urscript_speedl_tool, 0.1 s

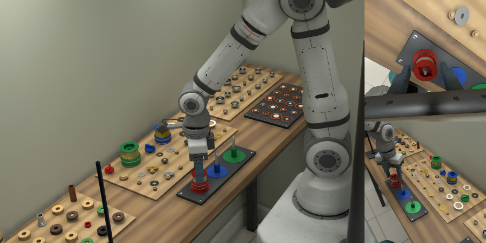R -20 931 1337, -1 100 1, -5 -1 100, 53. Camera 994, -3 50 87, 100 7 0

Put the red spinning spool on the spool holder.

speedl(in_tool([0.000, 0.000, 0.000, 0.00, 0.00, 0.00]), a=5)
rq_move(115)
